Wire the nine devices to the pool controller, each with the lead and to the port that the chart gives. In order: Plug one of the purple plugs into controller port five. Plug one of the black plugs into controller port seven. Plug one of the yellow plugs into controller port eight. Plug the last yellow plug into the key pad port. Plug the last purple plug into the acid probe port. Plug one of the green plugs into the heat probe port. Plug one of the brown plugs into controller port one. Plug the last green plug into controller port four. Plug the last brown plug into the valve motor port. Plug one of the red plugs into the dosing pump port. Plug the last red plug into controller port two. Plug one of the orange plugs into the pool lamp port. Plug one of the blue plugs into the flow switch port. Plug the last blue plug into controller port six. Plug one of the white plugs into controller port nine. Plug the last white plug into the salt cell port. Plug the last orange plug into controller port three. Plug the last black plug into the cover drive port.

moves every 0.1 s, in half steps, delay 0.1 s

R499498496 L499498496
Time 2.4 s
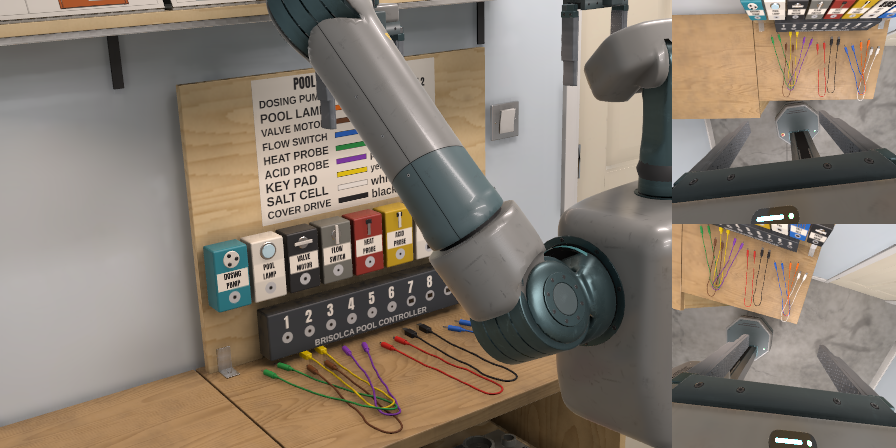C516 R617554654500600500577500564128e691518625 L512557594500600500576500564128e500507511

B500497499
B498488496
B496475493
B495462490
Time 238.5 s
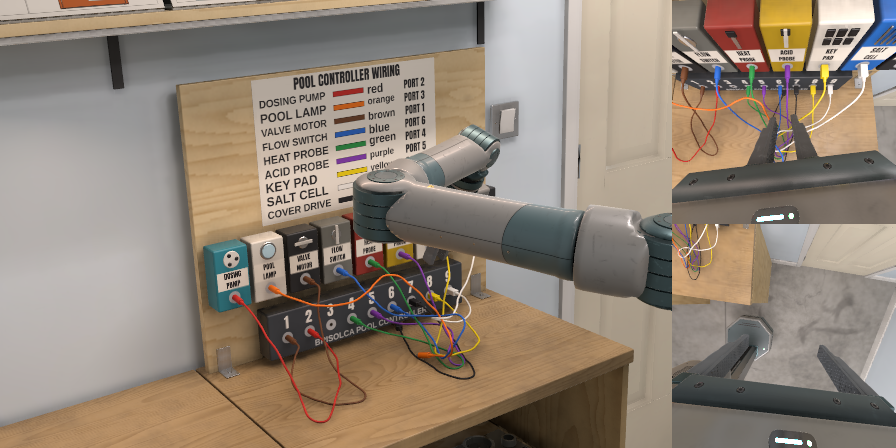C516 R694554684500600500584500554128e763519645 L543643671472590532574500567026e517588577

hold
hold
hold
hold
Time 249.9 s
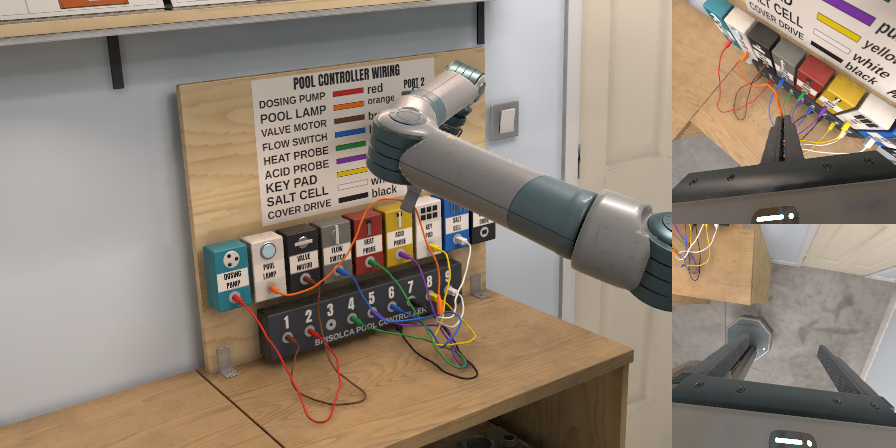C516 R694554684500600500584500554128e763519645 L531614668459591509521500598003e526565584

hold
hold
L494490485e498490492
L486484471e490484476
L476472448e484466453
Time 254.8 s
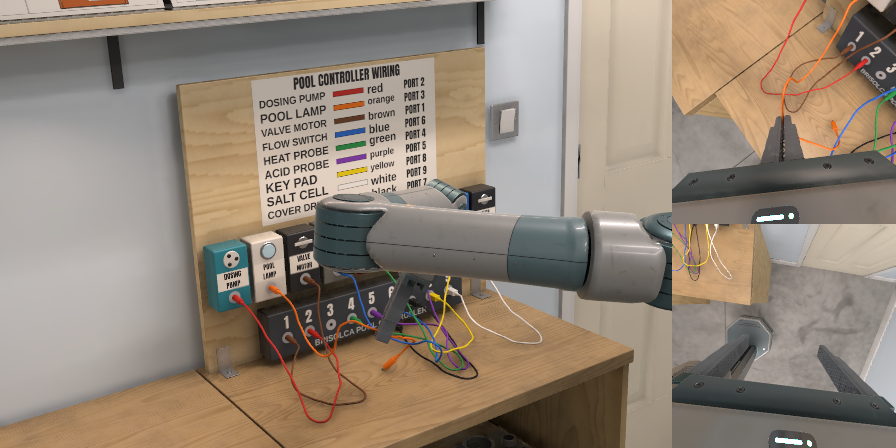C516 R694554684500600500584500554128e763519646 L515657615458591498495500600003e506585540

L504410555
L502408555
L501408553
L501408553
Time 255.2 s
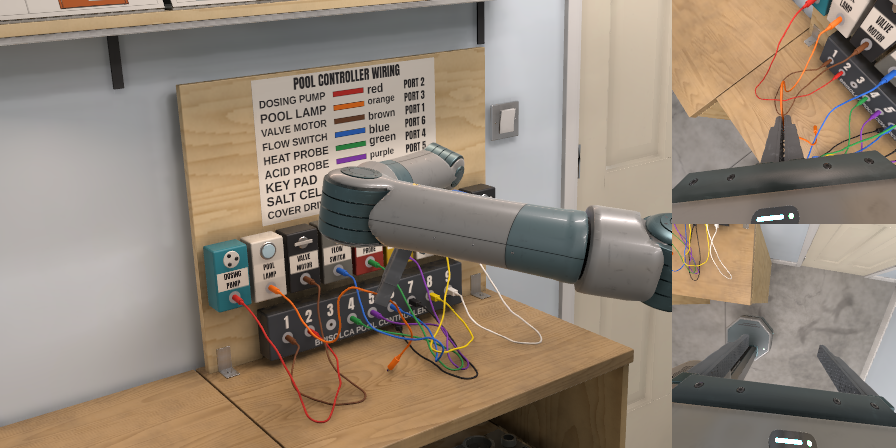C516 R694554684500600500584500554128e763519645 L516643624458591498495500600003e508578548

L499410552
L493412551e524452543
L482416550
L459434542502500501500
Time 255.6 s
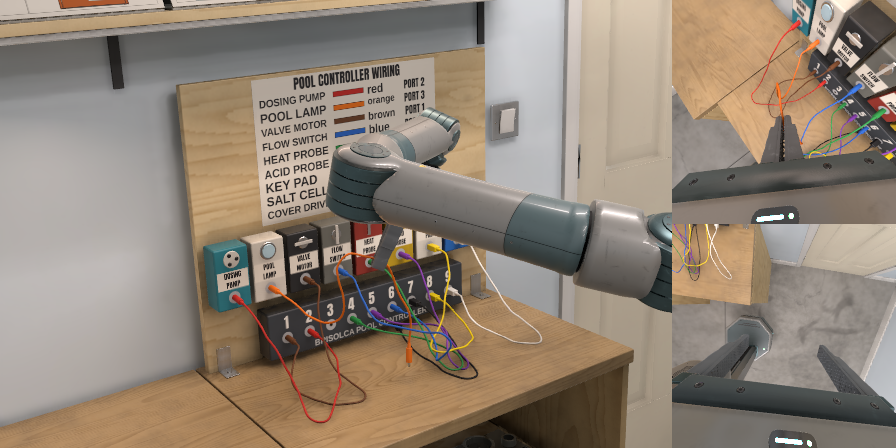C516 R694554684500600500584500554128e763519645 L515629633458591498495500600003e511571554

L436454531
L426476519
L430488510
L453496504
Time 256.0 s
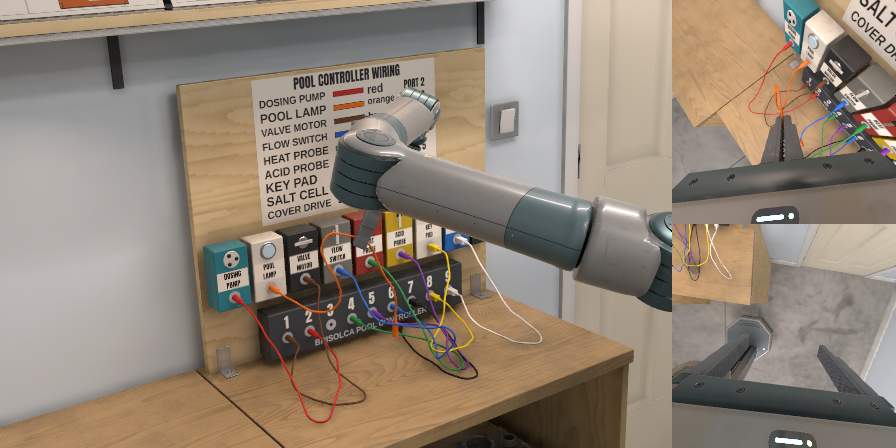C516 R694554684500600500584500554128e763519645 L506622638458591498495500600003e513567557

hold
hold
hold
hold
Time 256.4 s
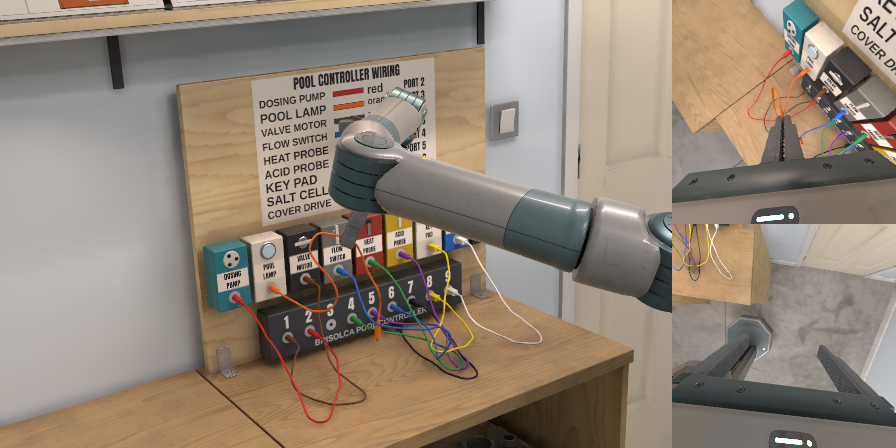C516 R694554684500600500584500554128e763519645 L501622639458591499495499600003e512568556

hold
hold
hold
hold
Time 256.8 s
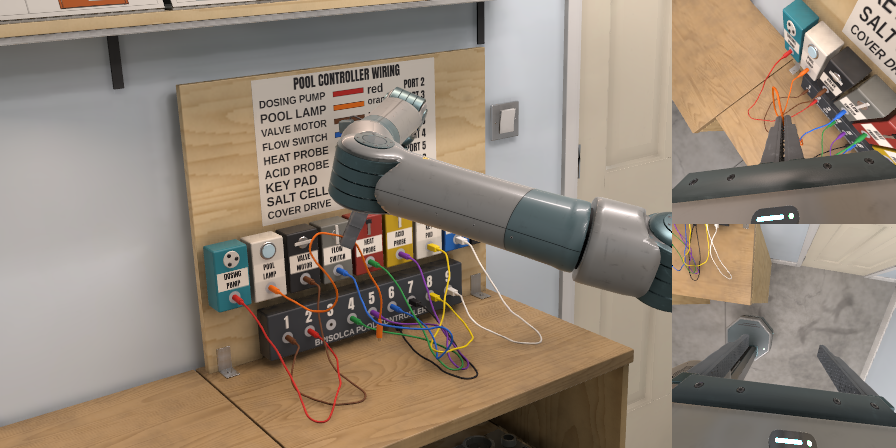C516 R694554684500600500584500554128e763519645 L501622639458591499495499600003e512568556

L506486490
L511474480
L517456469e504470483
L521444460e508452473
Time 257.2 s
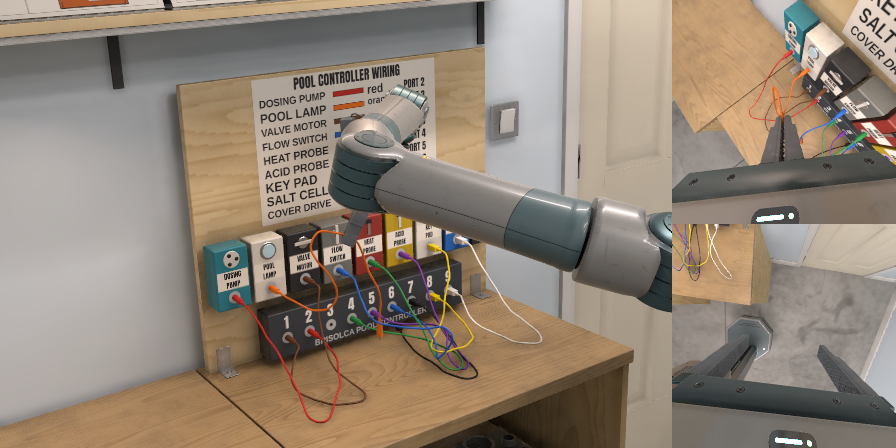C516 R694554684500600500584500554128e763519645 L502620637457591499495499600003e512568556

L517440452e507448465
L508444450498500499500e508450461
L488476460e504468466
L471510476e500486477
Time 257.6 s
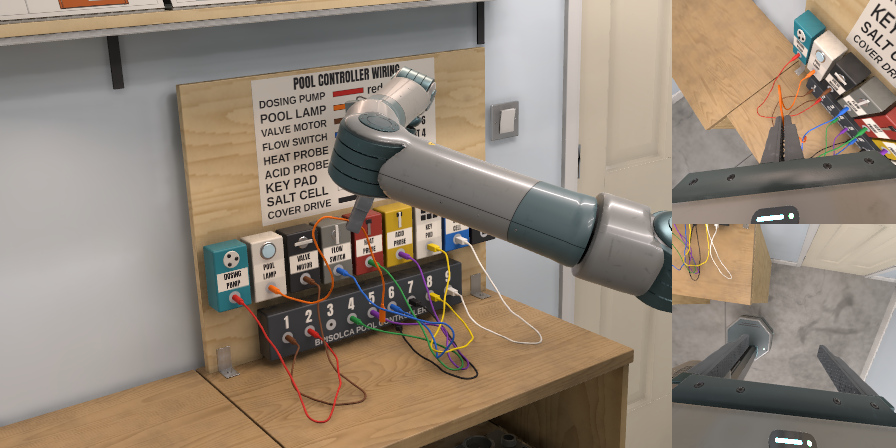C516 R694554684500600500584500554128e763519645 L504611630457590499496500600003e513560550

L466544496
L470560512
L480560518
L488550518
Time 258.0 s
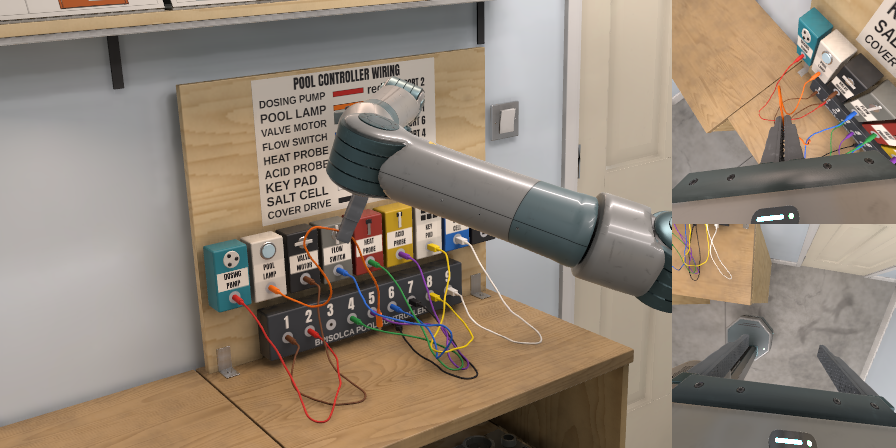C516 R694554684500600500584500554128e763519645 L499618630458591497495501600003e513560547

L492532510
hold
hold
hold
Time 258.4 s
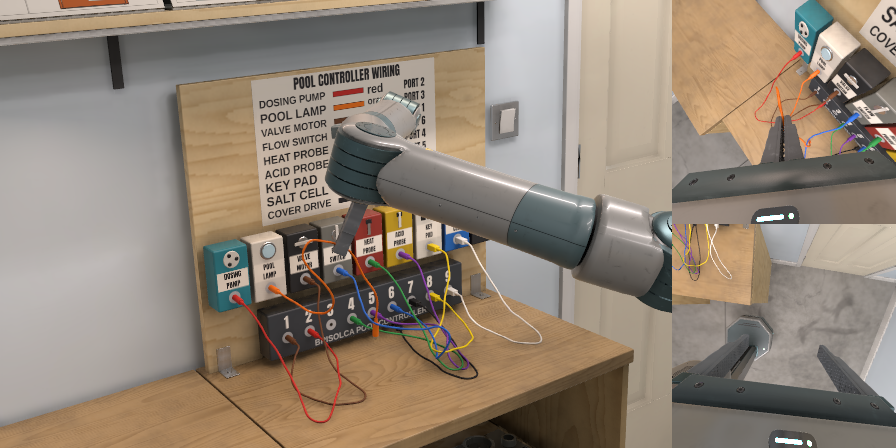C516 R694554684500600500584500554128e763519645 L498623632458591498495501600003e512563549

hold
hold
L517500502
L534502504
L559504505
